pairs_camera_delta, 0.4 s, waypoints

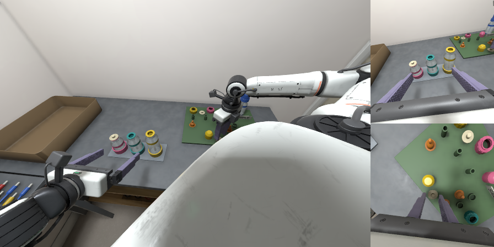R 171 55 605, -1 70 72, 78 -44 44, 42. L -240 113 443, 10 -18 98, 99 8 -8, 128. Base. Head -47 45. Camera 528, 0 -70 -71

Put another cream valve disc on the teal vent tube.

R: position x=+2 y=+3 z=+2 rotation rx=+0.1 ry=+0.8 rz=+0.1 | L: position x=+0 y=+0 z=+1 | base forward=+0 left=+0 turn_left=+0.0 | head pan=+0.1 tilt=+0.0
